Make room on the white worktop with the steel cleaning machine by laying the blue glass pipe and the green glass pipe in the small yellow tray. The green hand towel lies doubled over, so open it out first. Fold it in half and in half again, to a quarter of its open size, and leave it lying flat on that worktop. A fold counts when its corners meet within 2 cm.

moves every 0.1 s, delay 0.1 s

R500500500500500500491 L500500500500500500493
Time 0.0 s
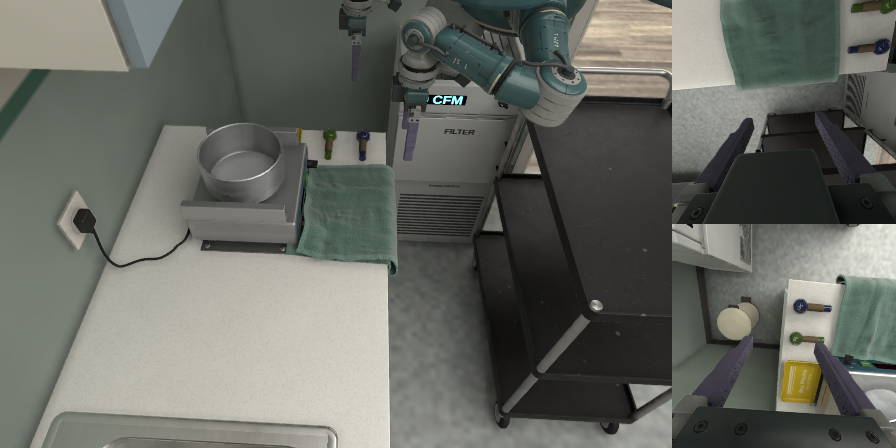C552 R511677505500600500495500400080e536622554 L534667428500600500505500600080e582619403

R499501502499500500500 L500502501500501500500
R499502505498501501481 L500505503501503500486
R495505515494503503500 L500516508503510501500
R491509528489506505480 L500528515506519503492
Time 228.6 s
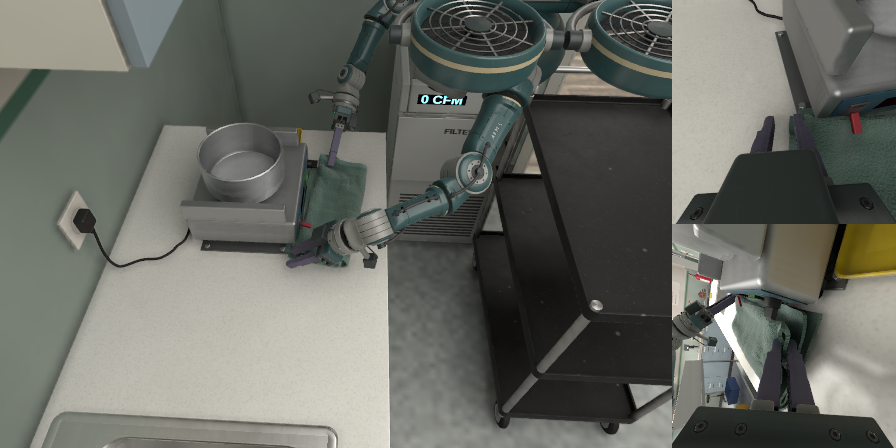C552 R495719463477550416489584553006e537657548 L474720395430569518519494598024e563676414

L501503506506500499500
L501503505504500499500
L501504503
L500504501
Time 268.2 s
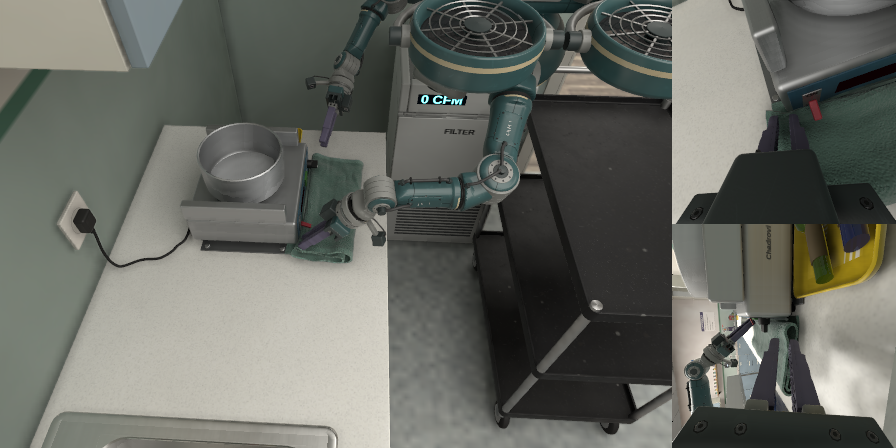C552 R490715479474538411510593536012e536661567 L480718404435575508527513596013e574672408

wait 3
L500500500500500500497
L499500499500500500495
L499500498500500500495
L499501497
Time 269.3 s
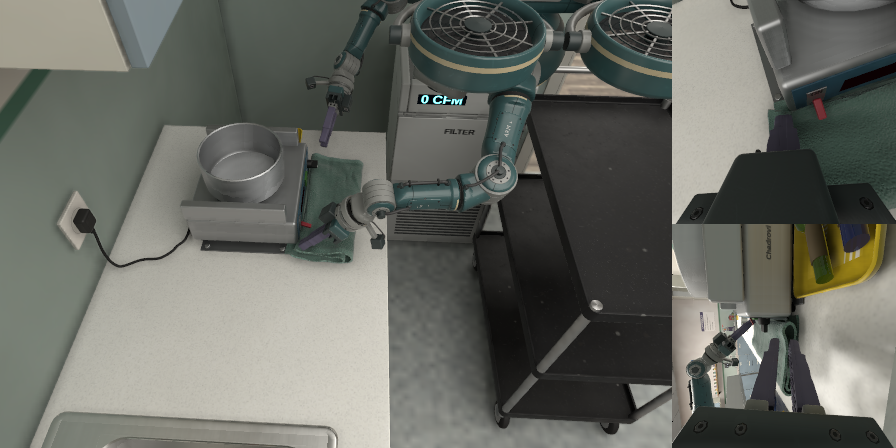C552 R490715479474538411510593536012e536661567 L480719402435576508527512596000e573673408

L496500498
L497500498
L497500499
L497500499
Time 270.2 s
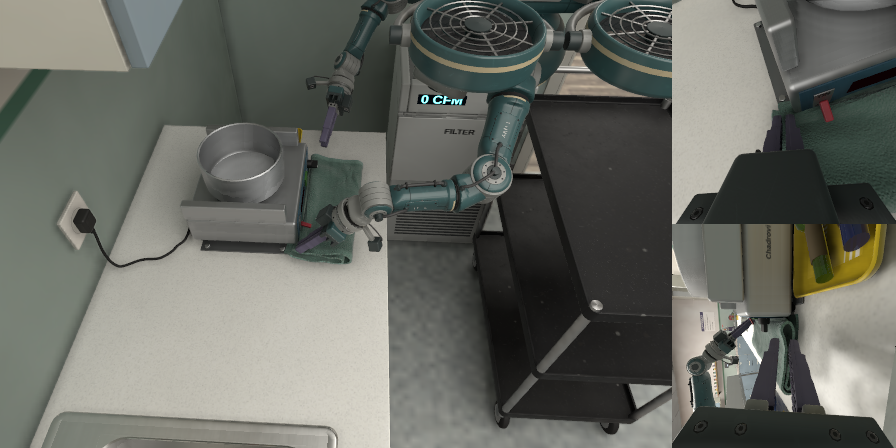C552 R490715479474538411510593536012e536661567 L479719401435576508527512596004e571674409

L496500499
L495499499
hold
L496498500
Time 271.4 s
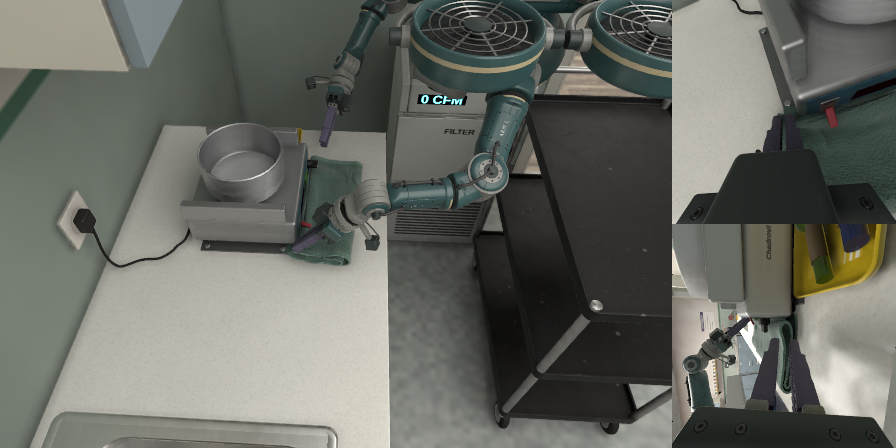C552 R490715479474538411510593536012e536661567 L477716400435576508527512596005e569673410

L502491497
L503491497500500500506
L504491494
L506491490500500500507
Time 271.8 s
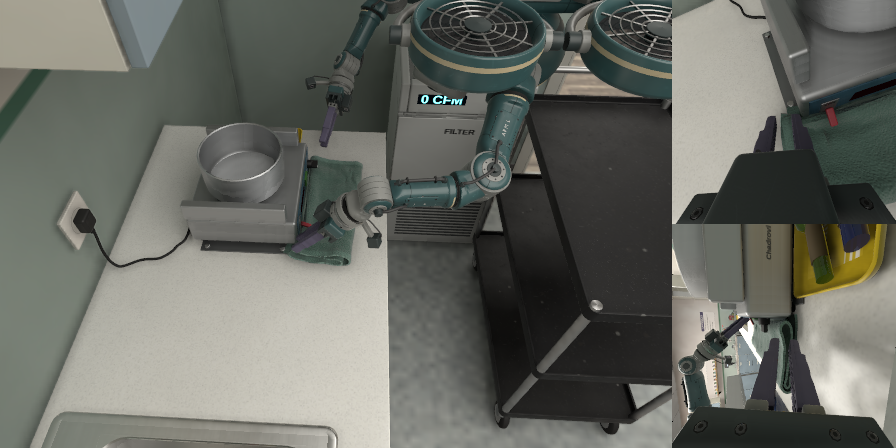C552 R490715479474538411510593536012e536661567 L478713399435576508527512596019e570672409

L509491486
L512491483500500500506
L514491481
L513491481
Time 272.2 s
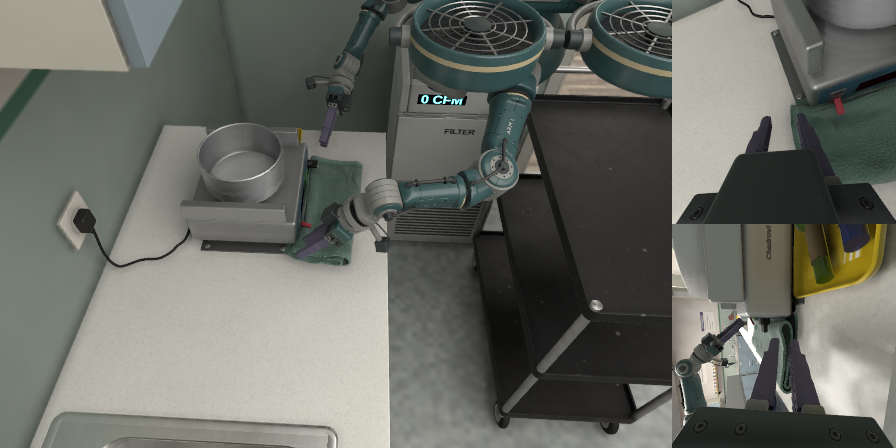C552 R490715479474538411510593536012e536661567 L482709393435576508527512596032e572669407

L511492484
L508494489
L505497494
L501499498
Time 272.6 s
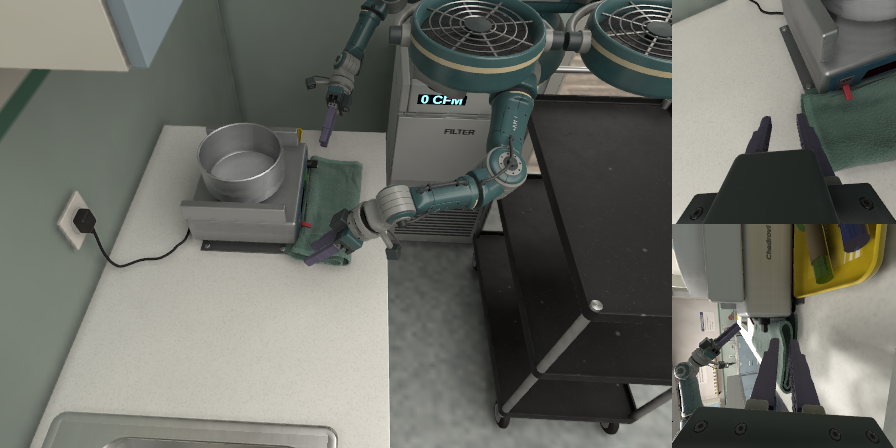C552 R490715479474538411510593536012e536661567 L486706387435575508527512596032e575666406

hold
hold
hold
R499499497500500500497
R497498494500500500495
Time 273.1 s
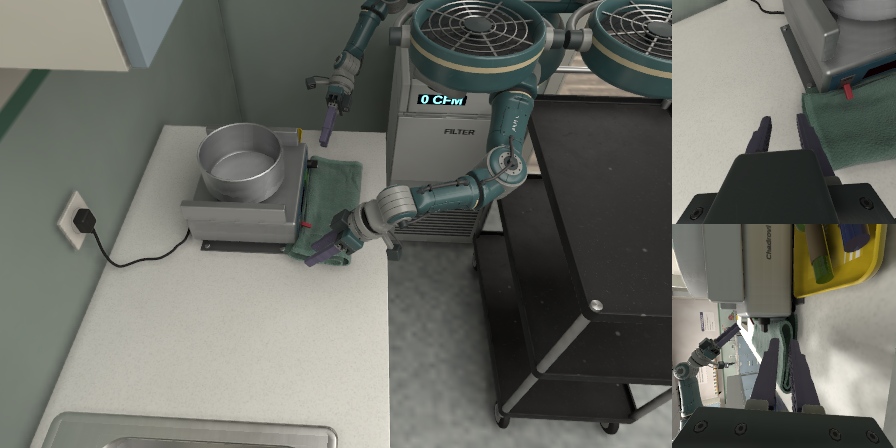C552 R490715479474538411510593536012e536661567 L486706387435576508527512596032e575666406

R495497490501500500500
R493496488502500500500e499497485
R493495485
R493496485501500499500
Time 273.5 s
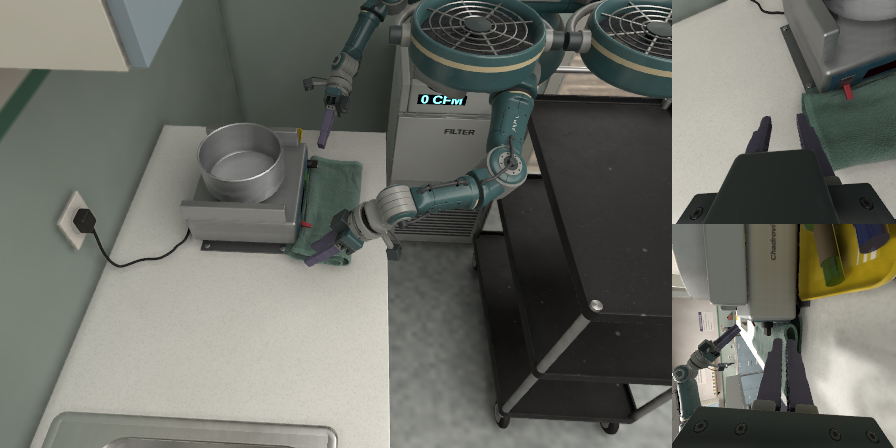C552 R488714476474539412510592537005e536660563 L486706387435575508527512596032e575666406

R494497486501500499500
R494498487
R495500488501500500504
R495501489501500500504
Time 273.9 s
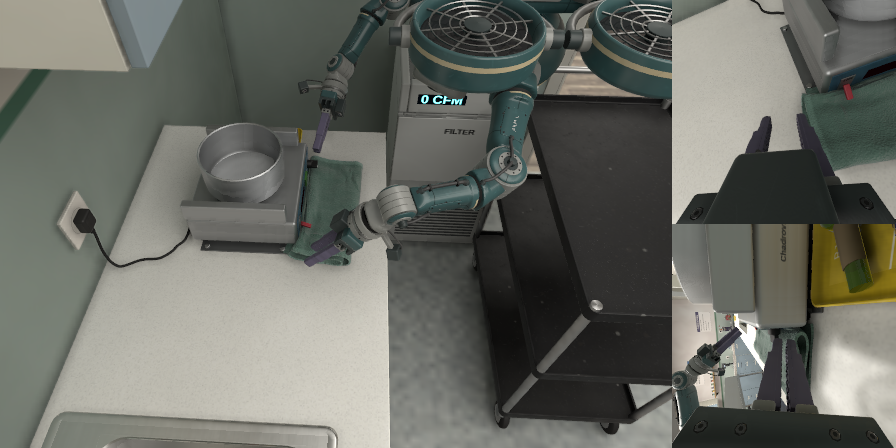C552 R486713470475540412511592539005e536659555 L486706387435575508527512596032e575666406

R496503491500500500504
R497504494500501500504
R499506497
R499506499
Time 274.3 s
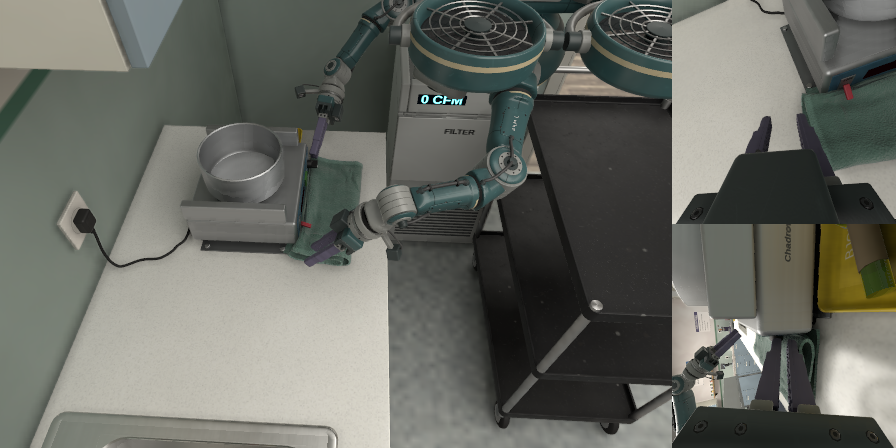C552 R484714466475541412511591539007e537661549 L486706387435576508527512596032e575666406

R500508500
R500508500
R500507500500500500503
R500507500500500500503
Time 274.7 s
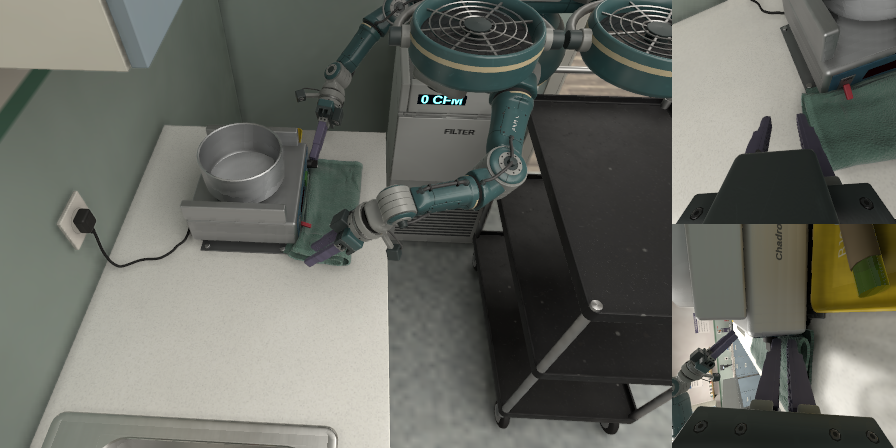C552 R484716466474541413511591539007e538664548 L486706387435576508527512596032e575666406

R500506500500500500503
R500505500500500500503
R500503500500500500503
R500501500500500500496
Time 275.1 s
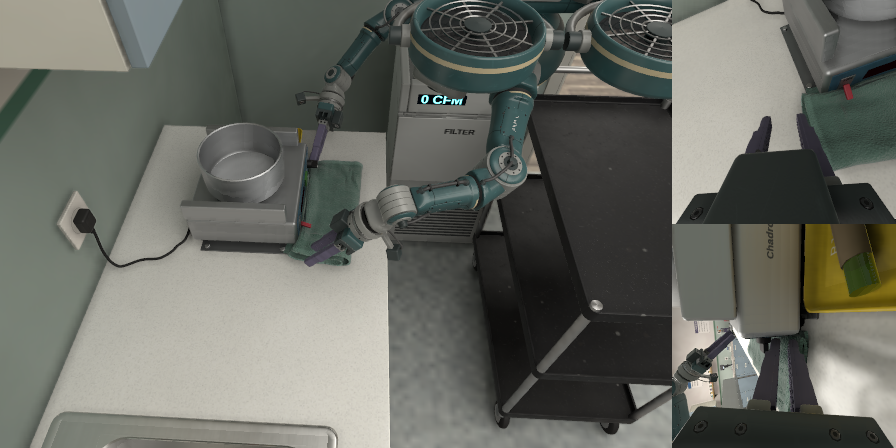C552 R484719466474541412511591539010e539666546 L486706387435576508527512596032e575666406

hold
R500500500
hold
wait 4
R499501501
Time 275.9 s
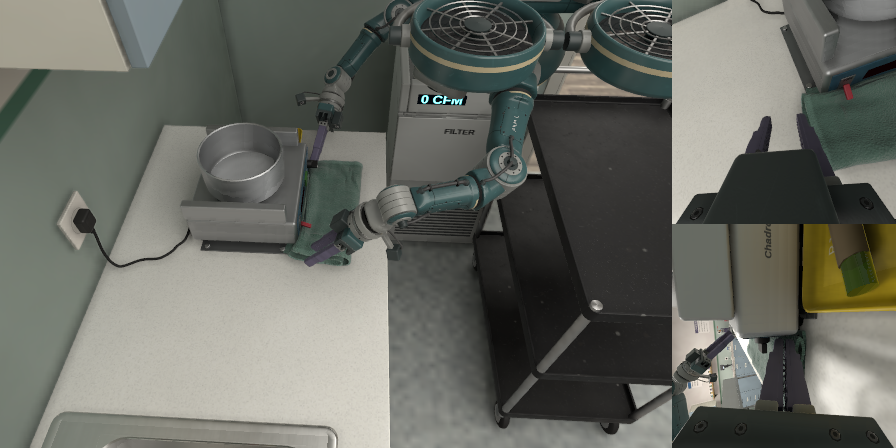C552 R484719466474541412511591539002e539667546 L486706387435576508527512596032e575666406

hold
R499500501
hold
R500498501
R500496501
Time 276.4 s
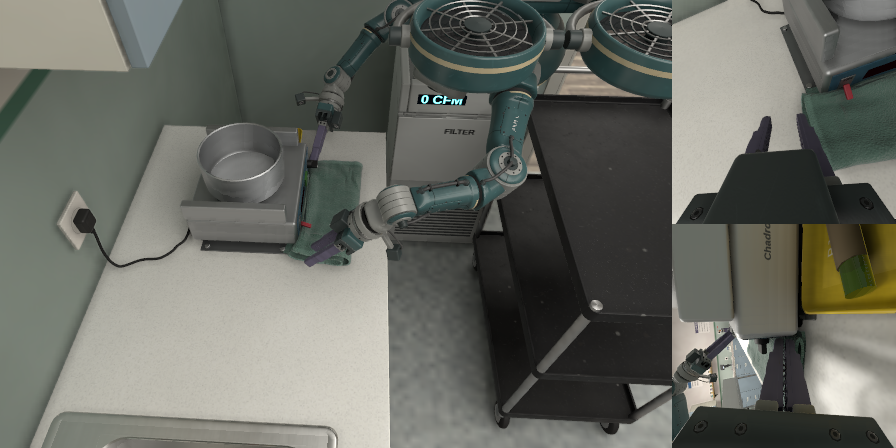C552 R484719467474541412511591539002e539667546 L486706387435576508527512596032e575666406

R500495501
R500495501
R500495501
R500495501
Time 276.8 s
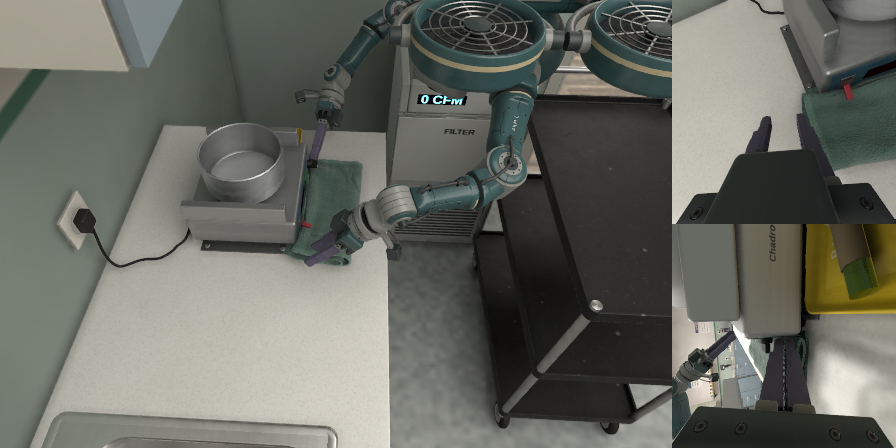C552 R484717467474541412511591539002e538665548 L486706387435576508527512596032e575666406

R500494502
R501494502
R501493503
R502493504500500501508
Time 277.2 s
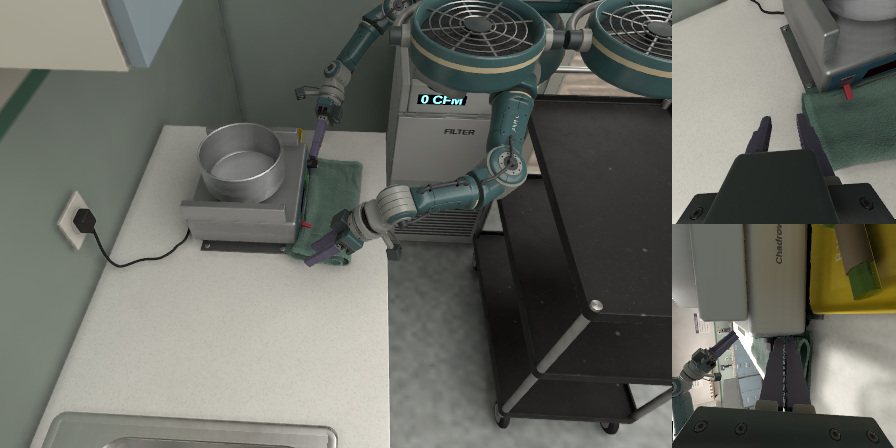C552 R484715468474541412512591539002e537662549 L486706387435576508527512596032e575666406

R504495508
R506497511500499500515
R507498514
R508499515500500500523
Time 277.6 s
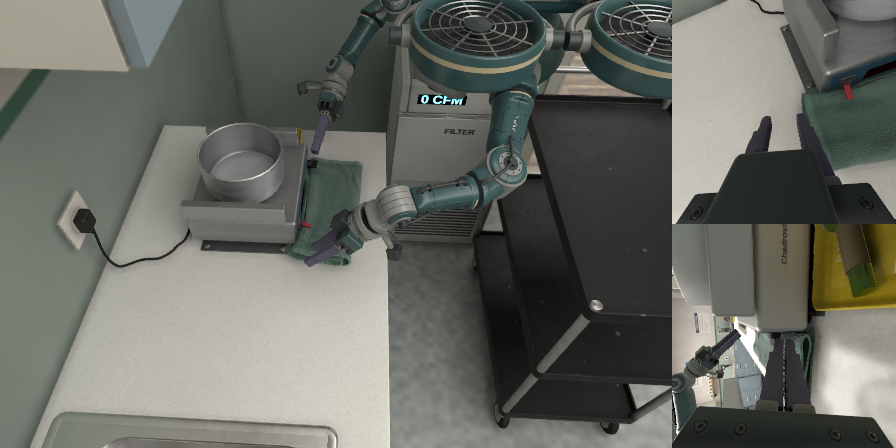C552 R485713470474541412511591539002e536659554 L486706387435576508527512596032e575666406

R509499516
R509499516
R507499513
R506500509
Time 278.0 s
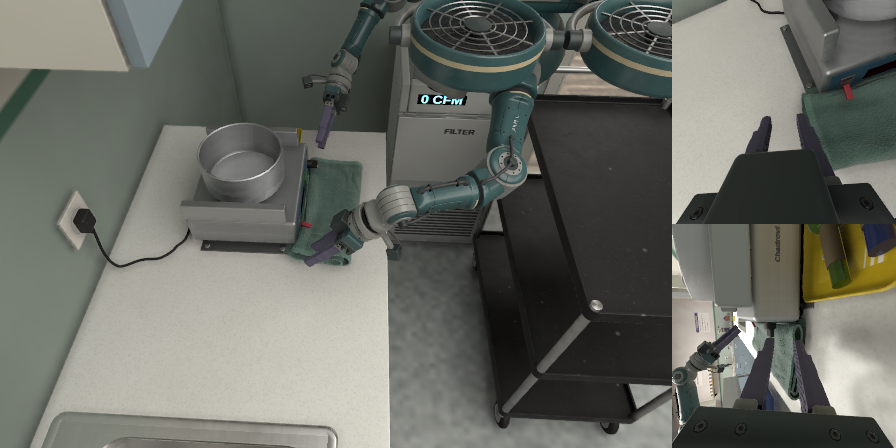C552 R489712477474541413511591539025e536657564 L486706387435576508527512596032e575666406

R504500505
hold
hold
hold
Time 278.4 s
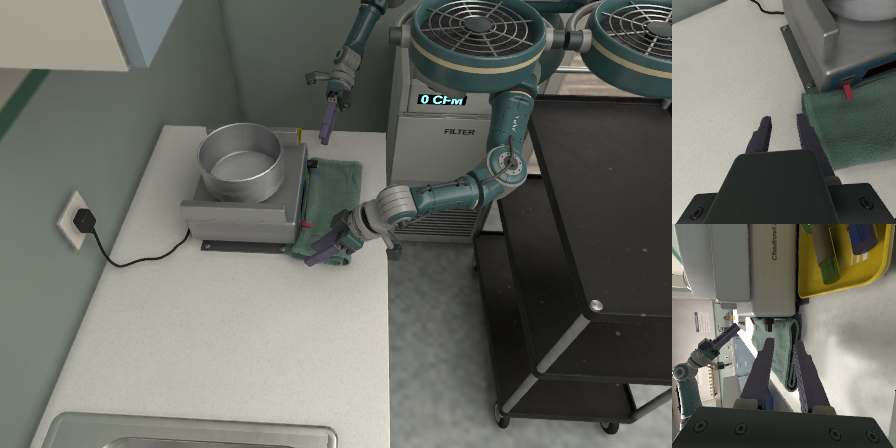C552 R490712479474541412511591539025e536657567 L486706387435575508527512596032e575666406

R500499502500500500510 L501498499500500500513
R501496505500501500520 L503494497500500500526
R503492511499503500500 L506488495e505489496
R505487515499504500529 L508482494500500500530
R506485518499505500500 L510479493
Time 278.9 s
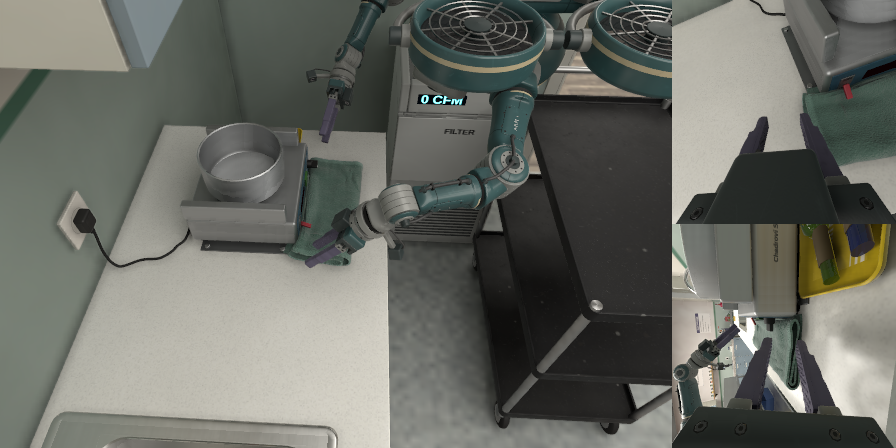C552 R491711481473541413511591539031e536656570 L486705386435575508527512596041e576664405

R506484519499505500521 L510478492500500500518
R506485519499505500500 L511479493
R506484519499504501513 L511479494500500500505
R506484518499504501500 L512479495
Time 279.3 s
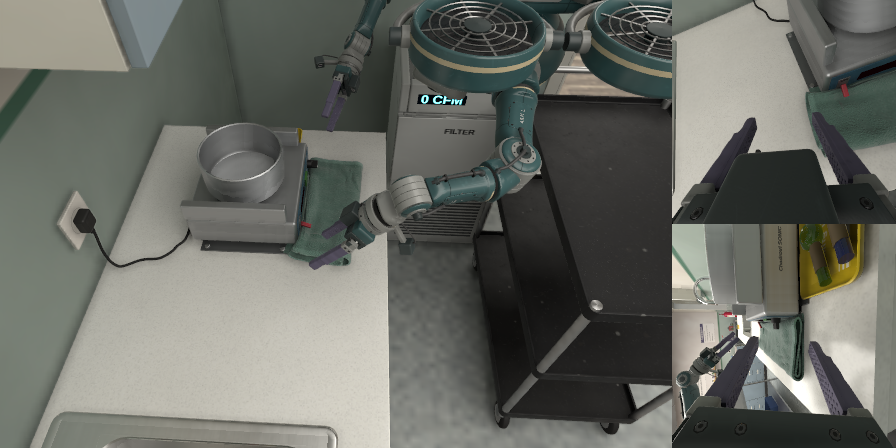C552 R493705489466539414514592537065e539657583 L491695383435575508527513596072e579658403

R506484518499505500506 L512479495500500500503
R506485518499505500500 L513480495
R506486518499504500500e512501519 L511480496
R504489513499503500500e509497514 L509486497
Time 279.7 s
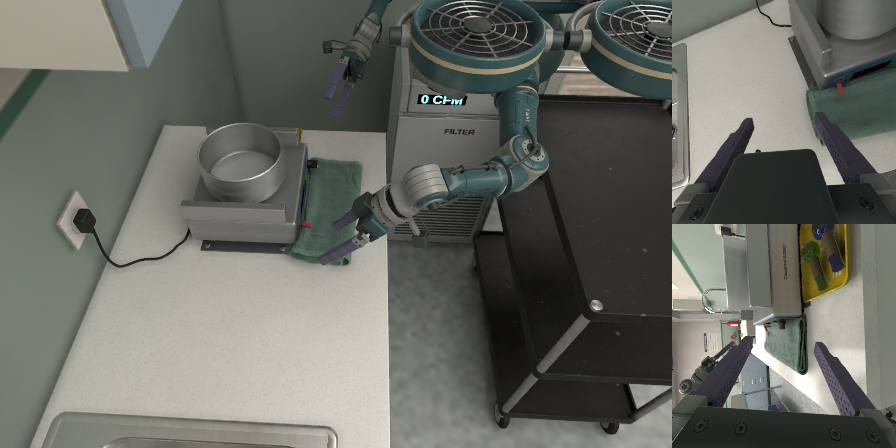C552 R496698496460538417516592535080e545659593 L496687381435575508527513596080e581657403

R503493508499502500500e506497509 L505492498
R502497503e503500504 L502496499
hold
hold
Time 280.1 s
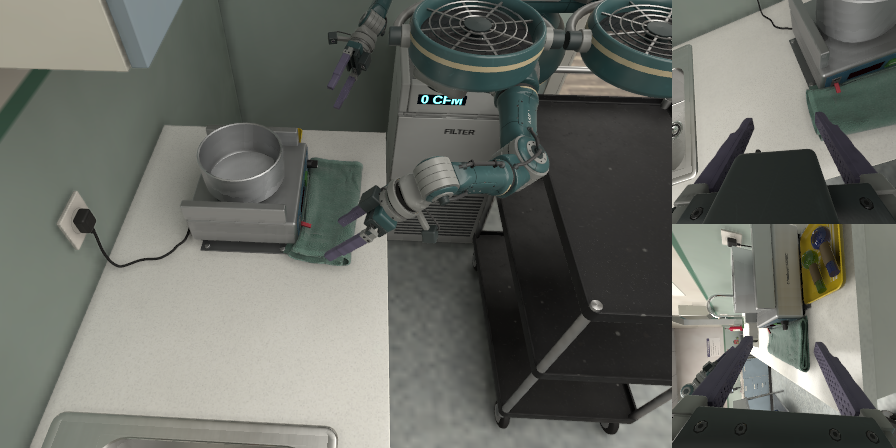C552 R497695500457537418517593533080e548658597 L498683380435576508527513596080e581657403

hold
hold
hold
hold
